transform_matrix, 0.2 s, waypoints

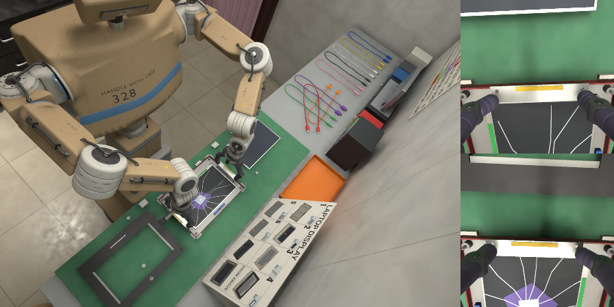R 433 -136 47, 0 0 -100, -100 1 0, 80, tips 0 -50 146, 0 47 147. L 433 127 46, 0 0 -100, 100 0 0, 81, tips 0 50 146, 0 -48 146. Base. Camera 601 -359 1012, -18 49 -85, 73 65 21
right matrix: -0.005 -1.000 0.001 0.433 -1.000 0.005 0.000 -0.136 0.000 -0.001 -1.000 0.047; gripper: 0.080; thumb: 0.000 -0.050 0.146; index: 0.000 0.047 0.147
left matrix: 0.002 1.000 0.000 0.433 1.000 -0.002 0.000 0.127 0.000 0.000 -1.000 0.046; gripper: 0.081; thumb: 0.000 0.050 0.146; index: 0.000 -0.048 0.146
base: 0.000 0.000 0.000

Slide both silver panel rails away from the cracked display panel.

right matrix: -0.005 -1.000 0.000 0.431 -1.000 0.005 0.000 -0.162 0.000 0.000 -1.000 0.048; gripper: 0.066; thumb: 0.000 -0.042 0.146; index: 0.000 0.036 0.146
left matrix: 0.002 1.000 -0.002 0.431 1.000 -0.002 -0.002 0.155 -0.002 -0.002 -1.000 0.046; gripper: 0.066; thumb: 0.000 0.043 0.146; index: 0.000 -0.037 0.146
